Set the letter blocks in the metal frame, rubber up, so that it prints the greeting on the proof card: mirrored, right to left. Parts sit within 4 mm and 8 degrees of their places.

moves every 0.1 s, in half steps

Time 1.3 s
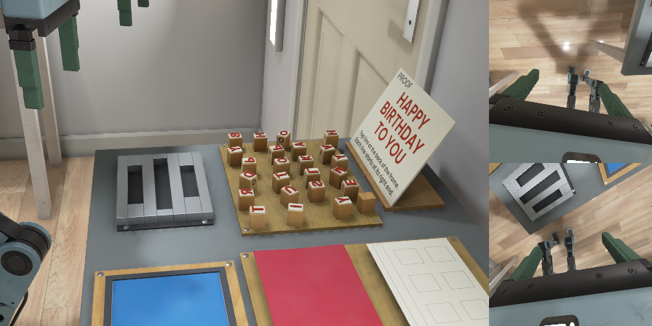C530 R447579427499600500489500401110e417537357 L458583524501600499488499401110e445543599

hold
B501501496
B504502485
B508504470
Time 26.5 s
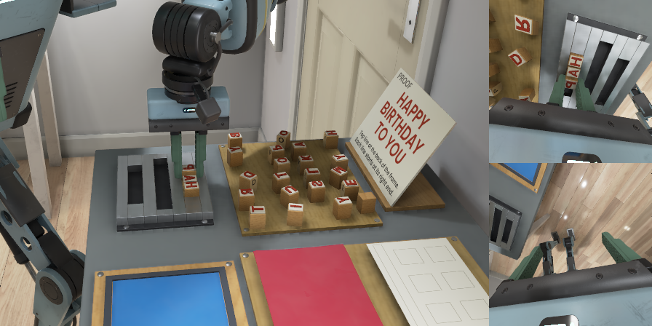C530 R428579392499600500441500420110e368537346 L488618442500600500401500484020e515561514

L500510496
L499506498
L500504500
hold
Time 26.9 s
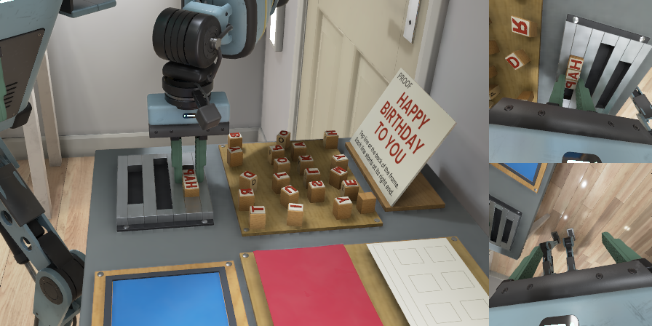C530 R428579392499600500441500420110e368537346 L488620442500600499401500484020e515562514

hold
L500502500500500500510
L500502500500500500509
hold
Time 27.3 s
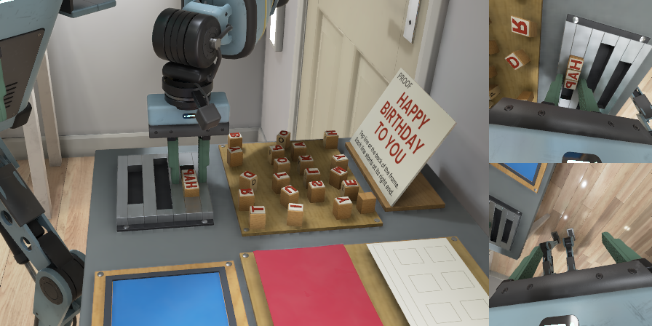C530 R428579392499600500441500420110e368537346 L488620442500600499401500484029e515562514

hold
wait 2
L502482499
L503464501
L513454506500498500500e502470511
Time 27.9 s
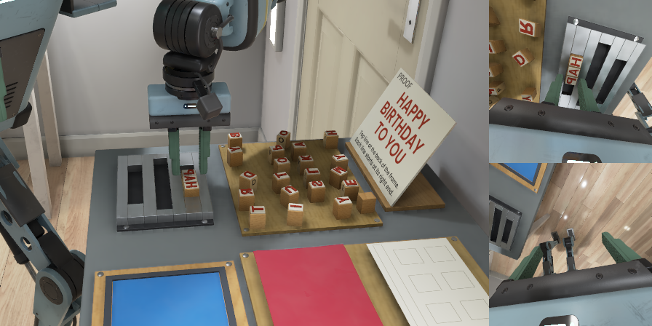C530 R428579392499600500441500420110e368537346 L488615442500600499401500484029e515560514

L527458514500496500500
L549470529500494500500
L568484541500492500500
L585496550500490500500
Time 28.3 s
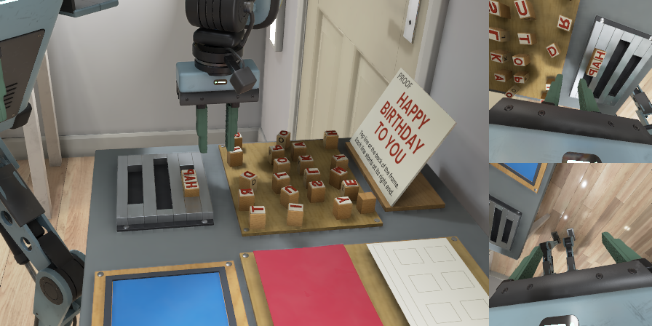C530 R428579392499600500441500420110e368537346 L500609449500600499402500479029e516556523

L594500554500488500500
L590504552500488500500e497500559
L577510545500490500500e496498549
L556514532502494499500
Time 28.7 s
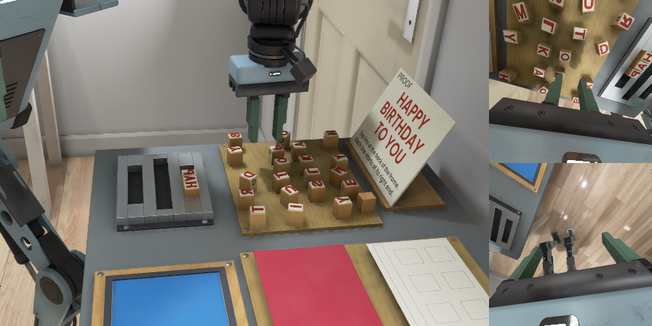C530 R428579392499600500441500420110e368537346 L518611459500600499404499471029e516557536

L536514523502496499500
L518510511
hold
hold
hold
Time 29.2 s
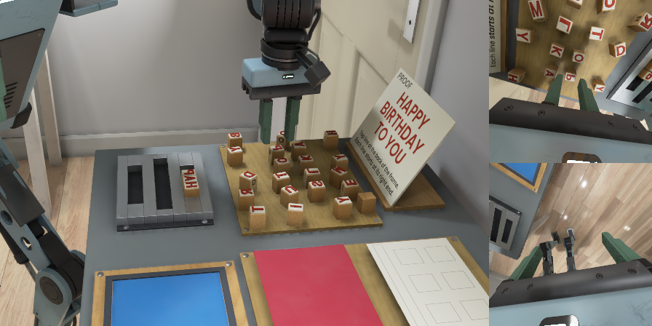C530 R428579392499600500441500420110e368537346 L522612461500600499404500470029e515558538

L500510500500498500500
L500520500
L500526500
L500526500
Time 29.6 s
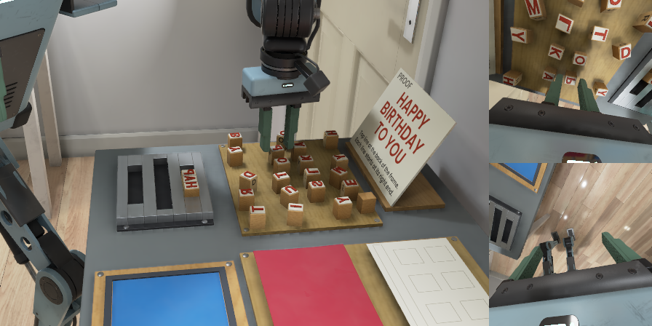C530 R428579392499600500441500420110e368537346 L522617461500600500405500470029e515559538

L500522500
L500514500
L500506500
hold
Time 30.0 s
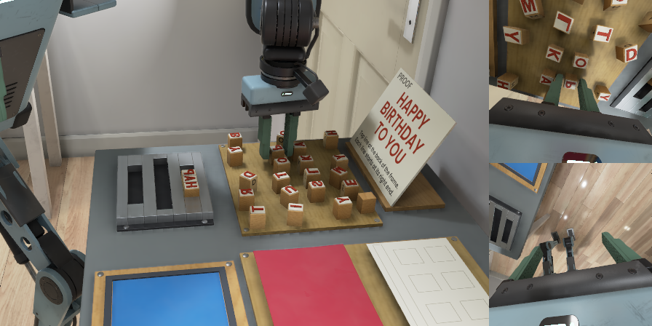C530 R428579392499600500441500420110e368537346 L522619461500600499405500470029e515561538

hold
L500500500500500500471
hold
hold
hold
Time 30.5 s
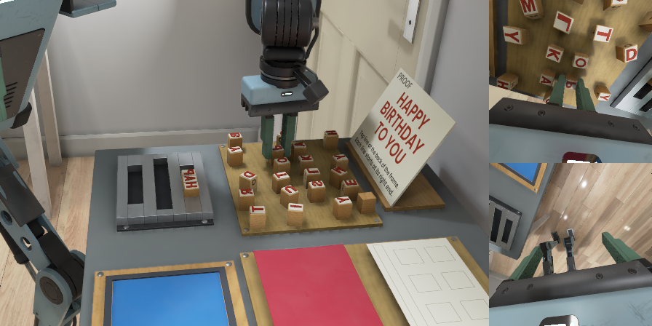C530 R428579392499600500441500420110e368537346 L522619461500600499405500470020e515561538

hold
hold
L500486500
L500470500
L499456498
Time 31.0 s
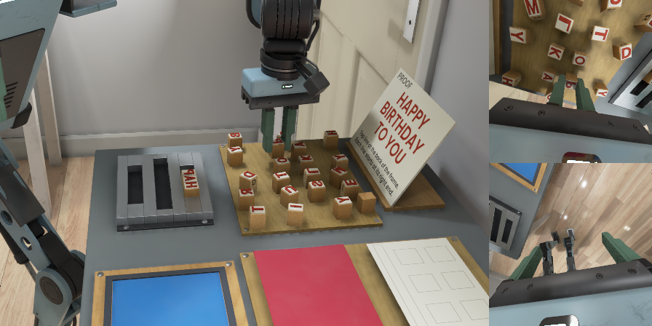C530 R428579392499600500441500420110e368537346 L522615461500600499405500470020e515560538

L496452498
L487460494500502500500
L475474489
L452486481500506500500e502486483
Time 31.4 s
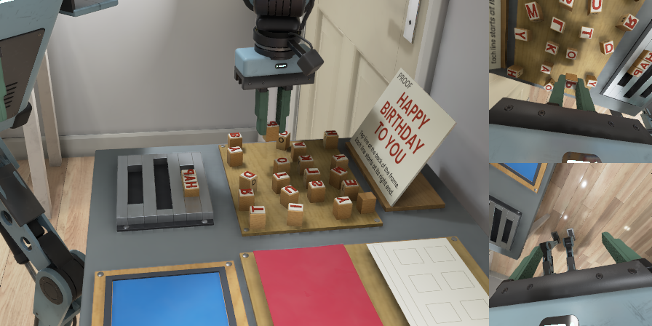C530 R428579392499600500441500420110e368537346 L518608460500600499404500471020e515557537

L431492473500510500500e503490473
L412494463500512500500e504494459
L402498462500512500500e502494448
L407500464500512500500e500492444
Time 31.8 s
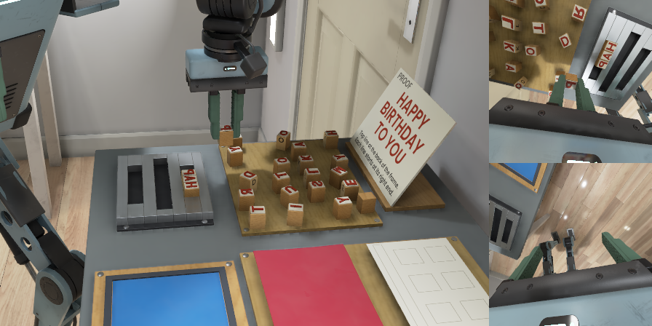C530 R428578392499600500441500420110e368537346 L499607452501600499402501479020e516555529

L422504469498510501500
L443518478499506503500
L464530486501504502500
L483538494
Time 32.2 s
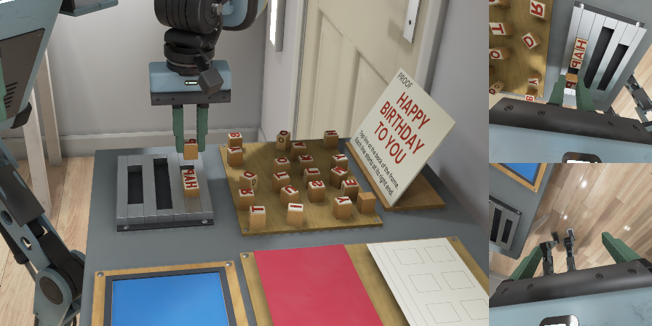C530 R428579392499600500441500419110e368537346 L488611448500600500401500484020e516556520

L492536498
L496524500
hold
hold
hold
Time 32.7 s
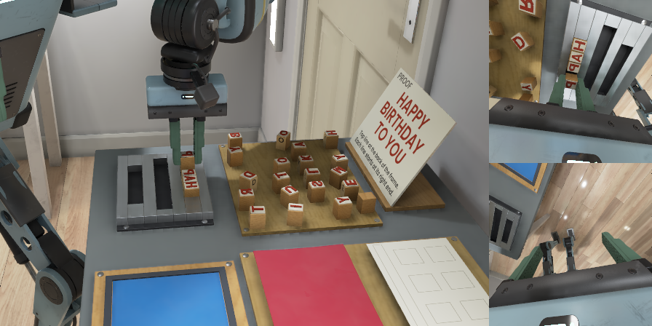C530 R428579392499600500441500420110e368537346 L487615448500600500401500484020e516559519

L501502497500502500500
L502506496
L502512496
L501514497
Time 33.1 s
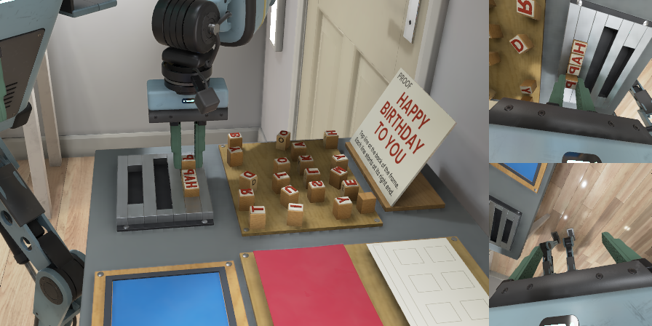C530 R428579392499600500441500420110e368537346 L487617447500600500401500485020e516560519

L501514495
L500514493
L501512495
L501508497
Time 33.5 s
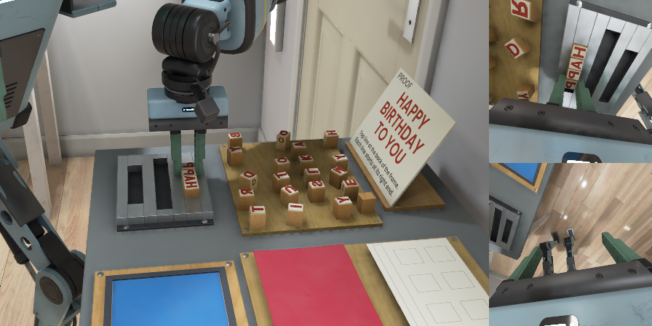C530 R428579392499600500441500420110e368537346 L487620446500600500401500485020e516561518

hold
hold
hold
L500502500497500499512
hold
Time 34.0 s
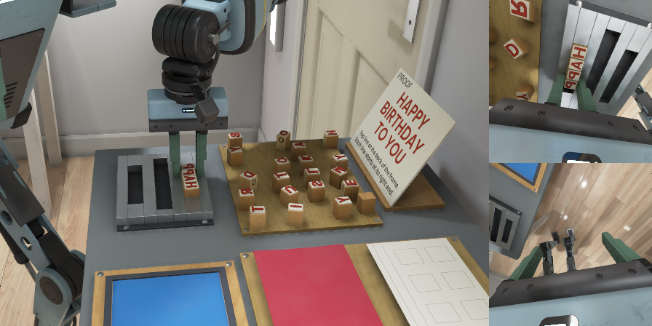C530 R428579392499600500441500420110e368537346 L487620446500600499401500485031e516562518

L500502500500500500500
hold
hold
hold
L502482499
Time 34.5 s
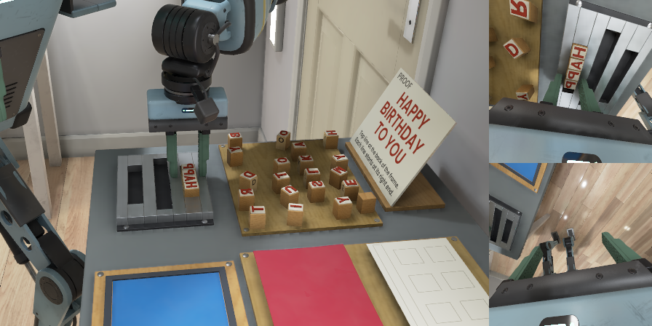C530 R428579392499600500441500420110e368537346 L487620446500600499401500485032e516562518

L503464498
L514458501500498500500e500474504
L528462505e501474513
L552472507500496500500
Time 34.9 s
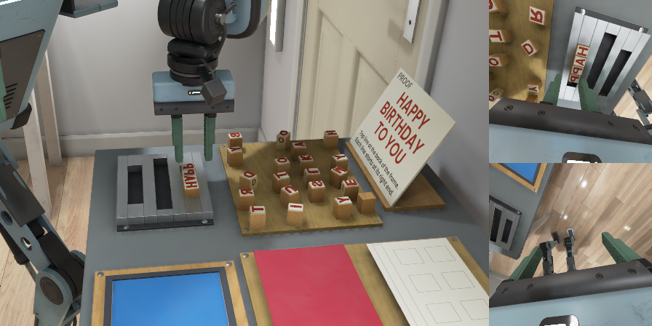C530 R428579392499600500441500420110e368537346 L490612446500600499401500484032e516557520

L574484508500494500500
L593494513500492500500
L603496514500490500500
L608498514500490500500
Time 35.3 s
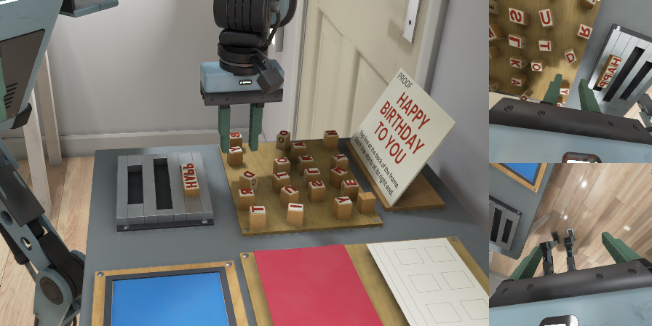C530 R428579392499600500441500419110e368537346 L509610449500600499402500478032e516557526

L608500514500490500500e500496512
L606504515502490499500
L605506513501492497500
L595510512499492498500
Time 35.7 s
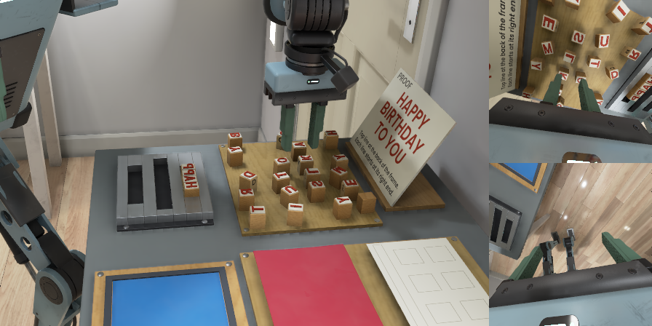C530 R428579392499600500441500420110e368537346 L532610452500600499404500472032e516557527

L582510510500492500500
L560512507
L539510503499496498500
L520506502499498498500
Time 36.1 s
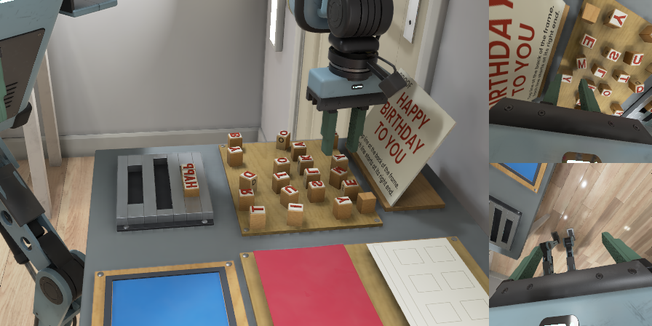C530 R428579392499600500441500420110e368537346 L546612453499600499405499468032e516559525

L507502500
hold
hold
L500510500
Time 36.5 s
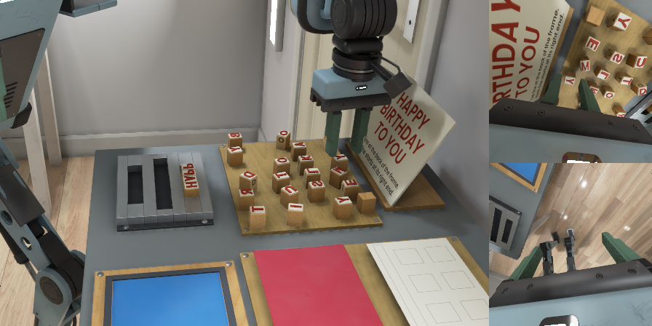C530 R428579392499600500441500420110e368537346 L547613453500600499405500467032e516559525

L500518500
L498526501
L498526501
L500522500
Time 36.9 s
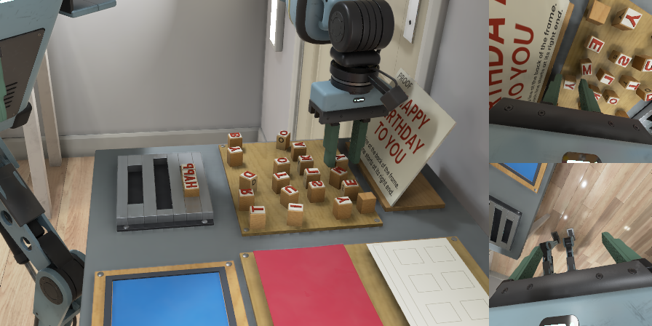C530 R428579392499600500441500420110e368537346 L547618453500600499405500467032e516561525

L500516500
hold
hold
L500498500500500500468
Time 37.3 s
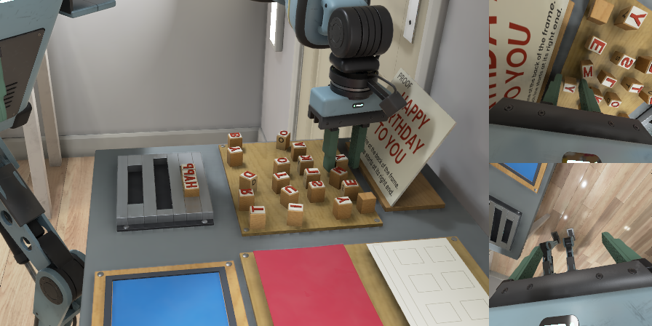C530 R428579392499600500441500420110e368537346 L547619453500600499405500467032e516562525

hold
hold
hold
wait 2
L502486499e500486500
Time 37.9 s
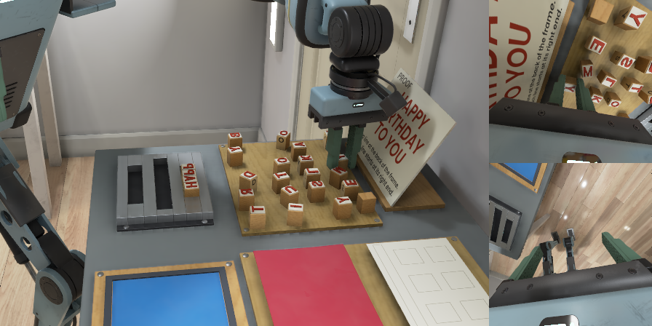C530 R428579392499600500441500420110e368537346 L547619453500600499405500467020e516562525

L502470499
L497456499
L496452500
L491460501500512500500
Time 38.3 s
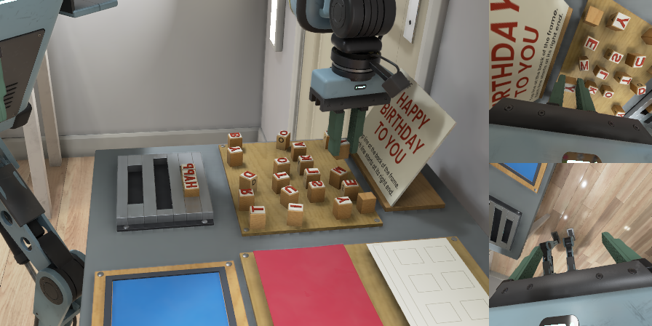C530 R428579392499600500441500420110e368537346 L546611453500600499405500468020e516558525

L486474499500526500500
L474488499500546500500
L461494500500566500500
L447498501500582500500e500494516
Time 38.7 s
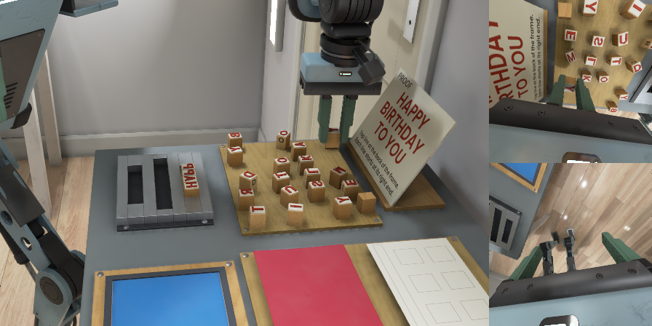C530 R428579392499600500441500420110e368537346 L541607453500600499400500500020e516557527

L440498500501592502500e500494512
L439498498501596502500e499498514
L439498498500598500500e499500514
L439500498500598500500e500500507
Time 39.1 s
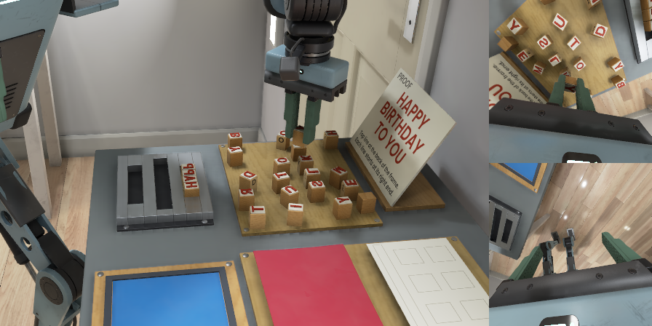C530 R428579392499600500441500420110e368537346 L528607453500600499424501565020e516556530

L439498498498596501500e500500507
L437500499499596503500e500504504
L440498500501598502500e500500500
L440498500500598500500e500498496
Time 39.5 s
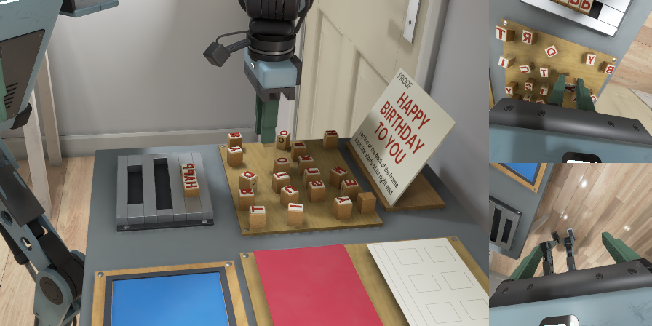C530 R428579392499600500441500420110e368537346 L514607453500600499486501599020e516556531

L439500498500598500500
L437502499500598500500
L439500498500598500500
L439500498501596502500e501500486
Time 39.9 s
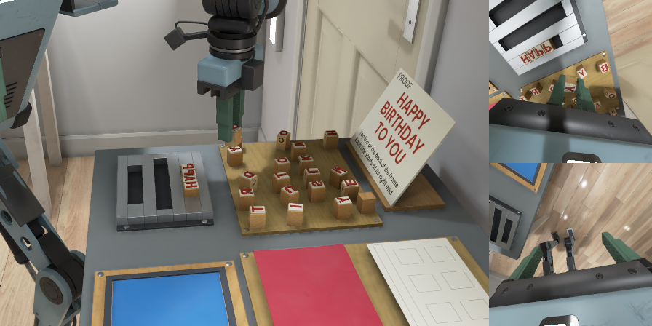C530 R428579392499600500441500419110e368537346 L501607453501600499556500583020e516557529

L439500498501596502500e501494486
L444500500500588500500
L453504499498576501500
L468518500499556503500
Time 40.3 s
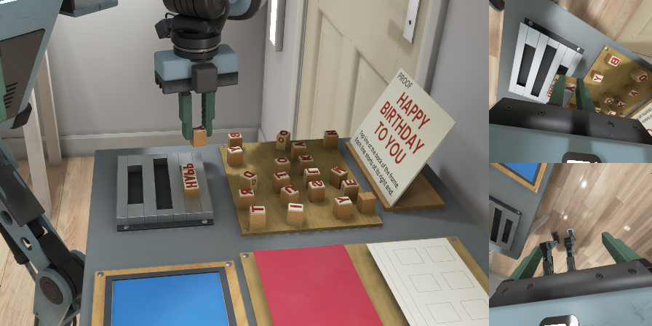C530 R428579392499600500441500420110e368537346 L489607453500600499595500532020e516557525

L481530499501536502500
L489538502500516500500
L492536502
L497522502
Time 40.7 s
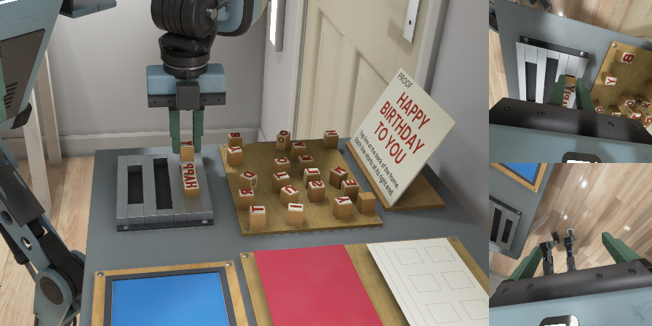C530 R428579392499600500441500420110e368537346 L486614453500600499599500516020e516561525

L499508498500500500500
hold
hold
L502502496
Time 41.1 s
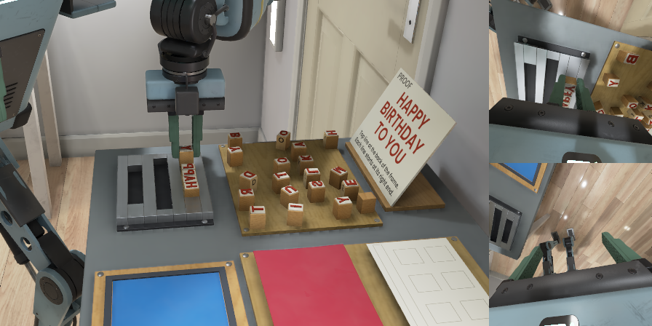C530 R428579392499600500441500420110e368537346 L486616453500600499599500516020e516562524

L504506491
L502510492
L501510497
L500512500
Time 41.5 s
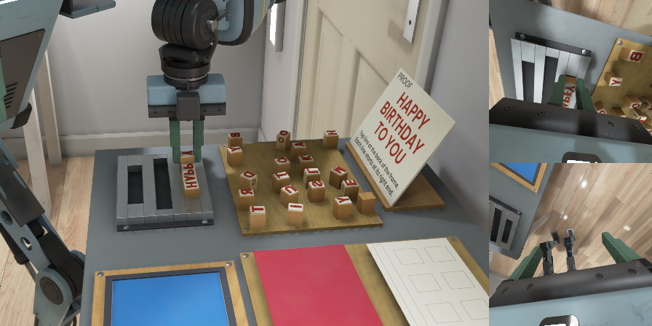C530 R428579392499600500441500420110e368537346 L487617451500600499599500516020e516563523

L500516500
L500514500
L501512502
hold
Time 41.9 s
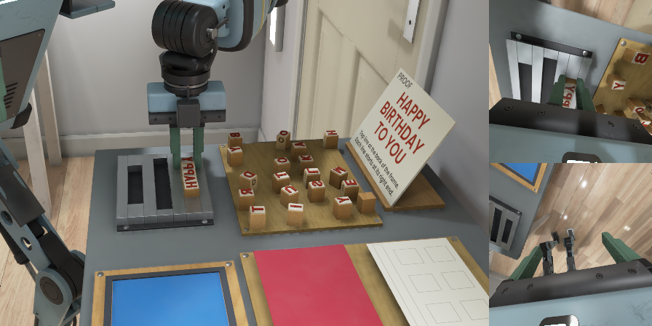C530 R428579392499600500441500420110e368537346 L487620451500600499599500516020e516564523

hold
hold
L500502500500500500512
hold
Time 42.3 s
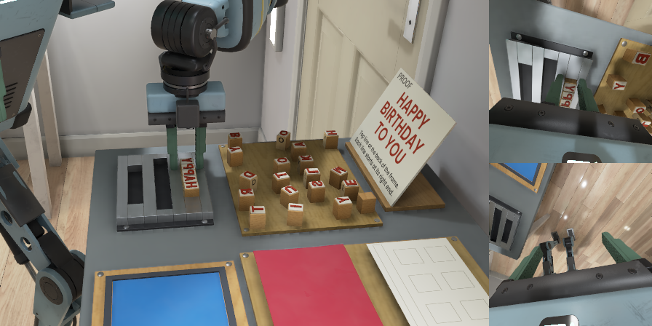C530 R428579392499600500441500420110e368537346 L486620451500600499599500516032e516564523

hold
hold
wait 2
L503484501
L504466502e501476502
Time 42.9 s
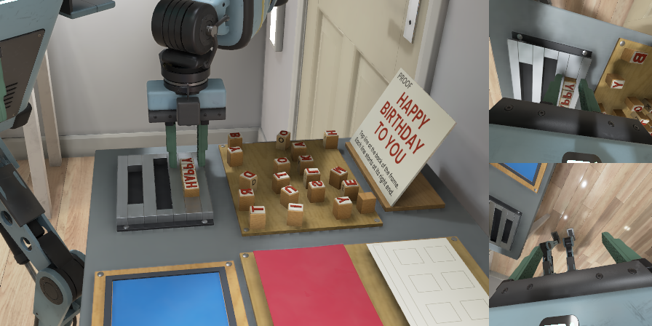C530 R428579392499600500441500420110e368537346 L487618451500600499599500516032e516564523

L510456510e501470513
L522460522500498500500
L540472537500494500500
L553488552500492500500
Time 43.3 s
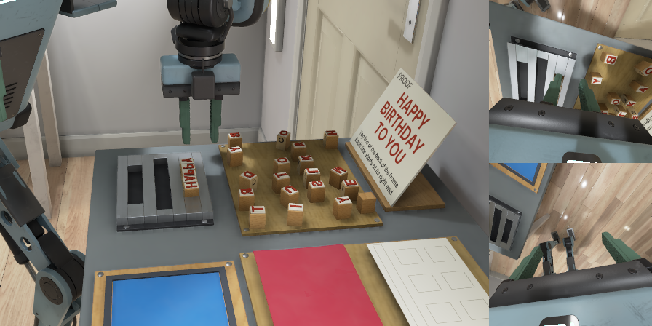C530 R428579392499600500441500420110e368537346 L493611457500600499598500519032e516559530

L562498559500492500500
L559506558500492500500
L547510545500494500500
L530512529502496499500
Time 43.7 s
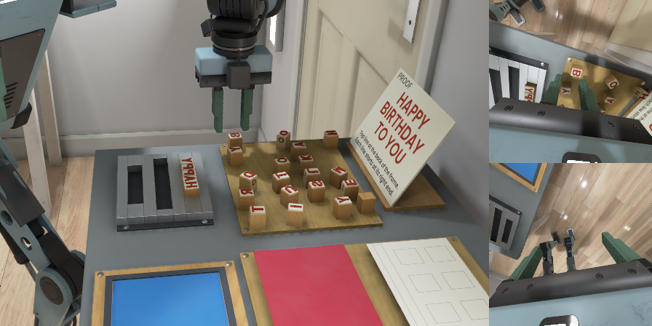C530 R428579392499600500441500419110e368537346 L504612468500600498597500524032e514560545

L515508514
hold
hold
hold
L498508504
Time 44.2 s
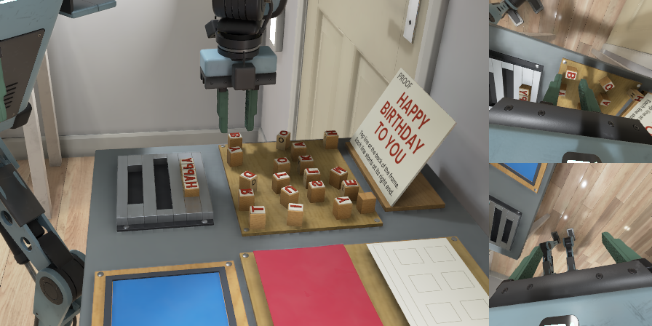C530 R428579392499600500441500420110e368537346 L505613470501600499597500524032e514561547

L497518506e499500505
L497526506
L499526503
L500522500
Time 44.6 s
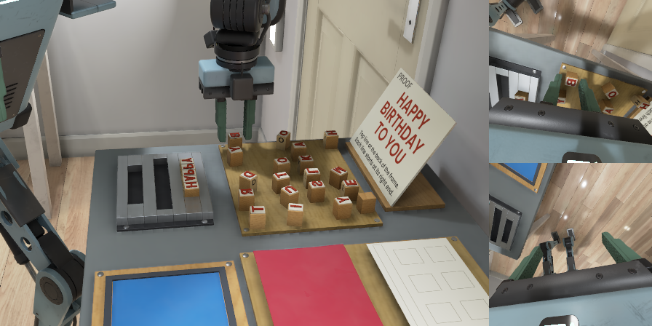C530 R428579392499600500441500420110e368537346 L505618471500600499597500524032e514562548

L500516500
hold
L500502500
L500500500498500501468
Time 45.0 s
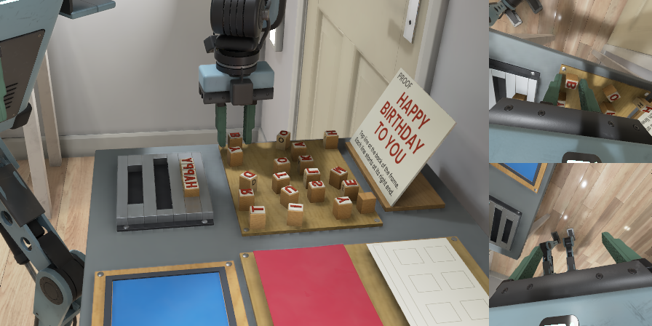C530 R428579392499600500441500420110e368537346 L505619471501600499597500524032e514563548

hold
hold
hold
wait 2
L500486500
